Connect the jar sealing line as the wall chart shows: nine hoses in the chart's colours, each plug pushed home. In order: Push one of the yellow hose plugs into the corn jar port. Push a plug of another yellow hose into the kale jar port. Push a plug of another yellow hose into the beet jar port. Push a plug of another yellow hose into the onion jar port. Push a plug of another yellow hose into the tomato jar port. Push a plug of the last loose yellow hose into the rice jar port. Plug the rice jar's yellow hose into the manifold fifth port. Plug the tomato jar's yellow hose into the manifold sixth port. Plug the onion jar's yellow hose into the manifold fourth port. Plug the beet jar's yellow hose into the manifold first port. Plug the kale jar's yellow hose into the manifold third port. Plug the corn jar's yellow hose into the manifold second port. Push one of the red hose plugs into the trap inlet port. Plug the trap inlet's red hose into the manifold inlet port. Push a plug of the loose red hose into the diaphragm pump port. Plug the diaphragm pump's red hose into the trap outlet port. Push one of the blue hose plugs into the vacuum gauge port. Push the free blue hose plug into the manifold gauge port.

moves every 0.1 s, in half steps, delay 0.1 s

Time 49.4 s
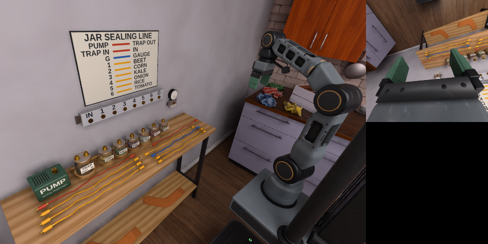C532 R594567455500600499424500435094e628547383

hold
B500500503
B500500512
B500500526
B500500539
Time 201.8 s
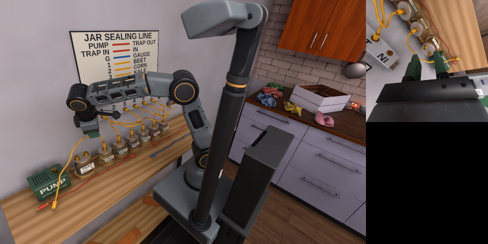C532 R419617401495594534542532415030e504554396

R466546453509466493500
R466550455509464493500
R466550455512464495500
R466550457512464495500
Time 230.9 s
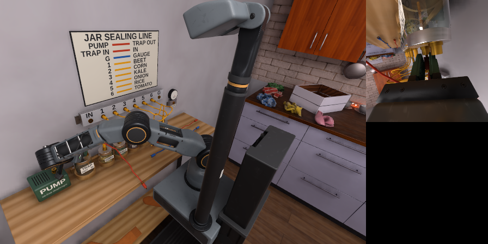C532 R397653413515555582402500518013e466593387

R500500502
hold
hold
hold
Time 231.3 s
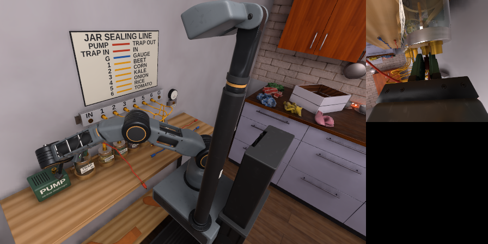C532 R397653414515556581402500518013e466592388

hold
R502502500498500498510
R502502500498500498507
hold
hold
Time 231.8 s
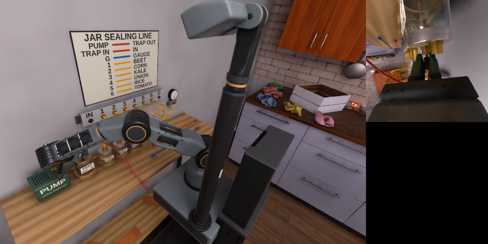C532 R397653414515557581402501518017e466592388

R500496500
R500492502
R500490502
hold
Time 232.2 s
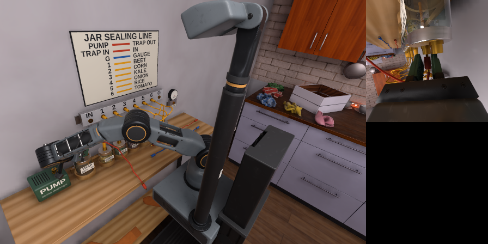C532 R397653414516557581402501518020e466592388

hold
hold
R500500500500500500480
hold
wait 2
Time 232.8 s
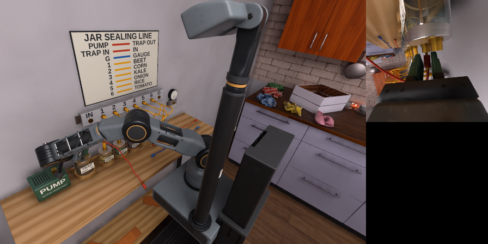C532 R397652414516557581402501518020e467591388

hold
hold
R500502500
R500508500
R500512500
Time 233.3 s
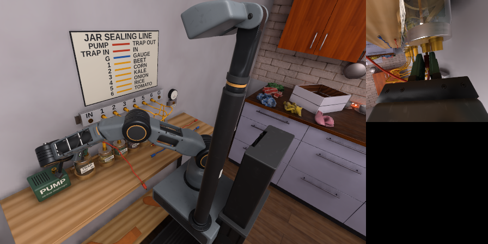C532 R397652414516557581402501518013e467591388

R500518500
R500522500
R500524500
R500528500
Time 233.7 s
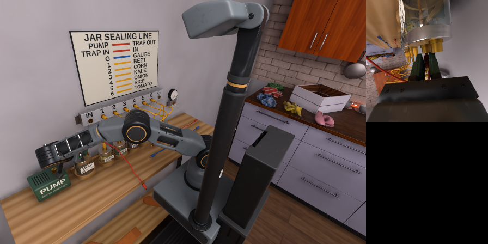C532 R397652414515556582402500518013e466592388

R500526500
R500530500
R500536500
R500540500
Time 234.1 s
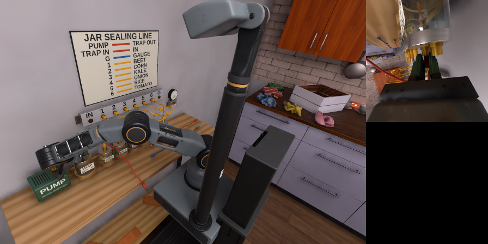C532 R397653414515555582402500518013e466593387

R496500500500500500500
R496498500
R498498500498500500500
hold
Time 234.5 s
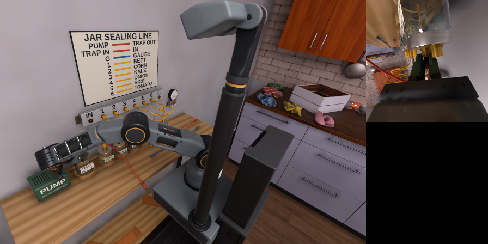C532 R396654414515554583402500518013e466594387

hold
hold
R500500500500500500517
hold
hold
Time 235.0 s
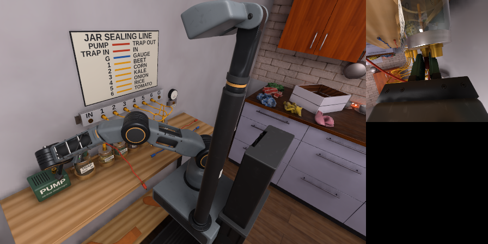C532 R397654414515555582402500518013e466593387

hold
hold
hold
R497498492
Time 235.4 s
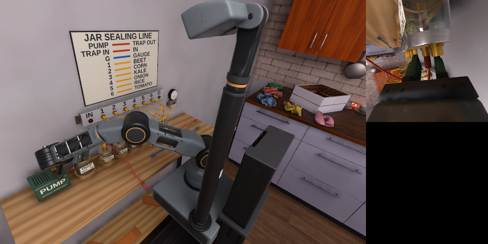C532 R397654414515555582402500518030e466593387

R496488472
R497466460
R504430474498496498500
R512404495492492497500
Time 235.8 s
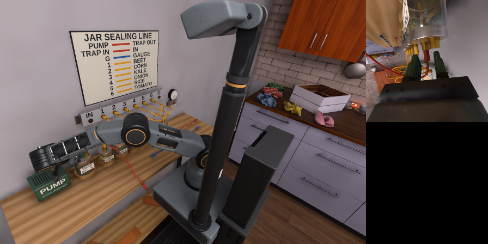C532 R396649408515555582402500518030e466594385

R517400513484486495500
R520406520479482492500
R522414520477478490500
R534426517475478490500
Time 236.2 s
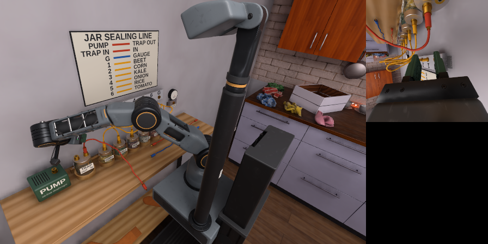C532 R400628410509564576400506506030e475578388

R553450505475478490500
R568484492475476490500
R572524478475476490500
R566552470475478490500
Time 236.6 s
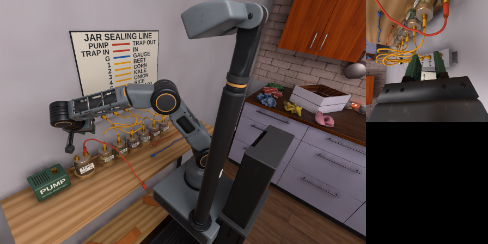C532 R412620411501577564402513486030e490563392

R561564467473478490500
R559566465473476488500
R559566467475476488500
R559568467477476488500
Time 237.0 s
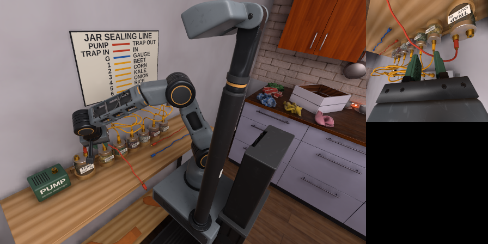C532 R425634403498588548407516467030e501556394

R560568469479474486500
R562566473479474486500
R564566478479474486500
R567564486481474486500
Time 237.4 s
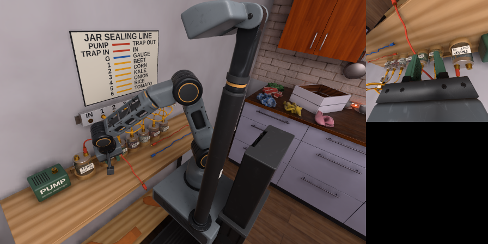C532 R439649397499595533417518447030e507553394

R570562494481474484500
R572560500481474486500
R577560507481474486500
R575560514483476487500
